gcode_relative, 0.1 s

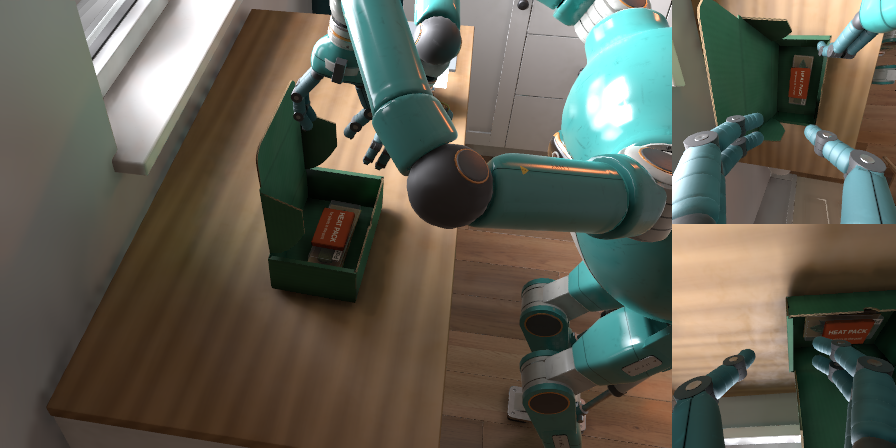R 468 -1 140, 35 -2 -94, 7 100 0, 63, tips 0 -41 146, 12 40 147, -12 40 147. L 528 148 293, 20 -1 -98, -98 6 -20, 45, tips 0 32 145, 12 -30 146, -12 -31 146. Base. Camera 363 1001 951, 13 -70 -71, -99 -17 -1

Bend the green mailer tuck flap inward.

T1 G91 G1 X4.6 Y2.8 Z-9.0 A0.0 B0.0 C0.0 S56.7
T1 M100 (thumb) 0.0 5.3 0.0
T1 M100 (index) 0.0 -5.8 0.0
T1 M100 (middle) 0.0 -5.8 0.0
T2 G91 G1 X9.2 Y-0.4 Z4.0 A0.0 B0.0 C0.0 S33.9
T2 M100 (thumb) 0.0 -8.3 0.0
T2 M100 (index) 0.0 8.1 0.1
T2 M100 (middle) 0.0 8.1 0.1
